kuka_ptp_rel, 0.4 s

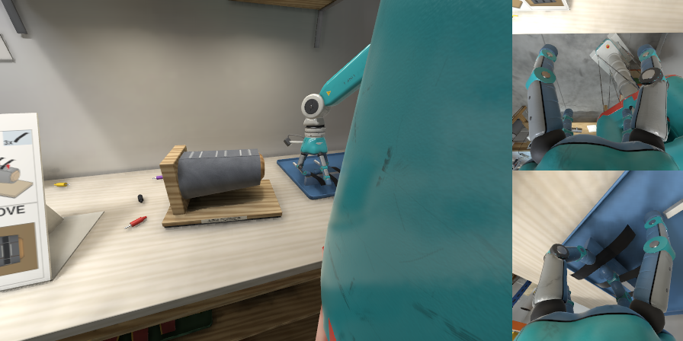R joints -3 99 -41 93 -72 54 -57, 224 -618 899, -11 12 -99, -69 -72 -1, 13, tips 0 -13 111, 79 0 120, 0 13 111, -84 0 118. L joints 117 24 -72 85 -63 94 -2, 351 -49 1260, 0 0 -100, 0 -100 0, 126, tips 0 73 123, 73 0 123, 0 -73 123, -73 0 123. Torso joints 554. Base. Head -59 27. Camera 122 -79 1178, 45 -77 -45, -86 -51 0

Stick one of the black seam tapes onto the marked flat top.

R: PTP_REL {A1 0.85, A2 -0.46, A3 0.18, A4 -1.04, A5 0.63, A6 2.52, A7 -0.71}
R: GRIP(0.0)
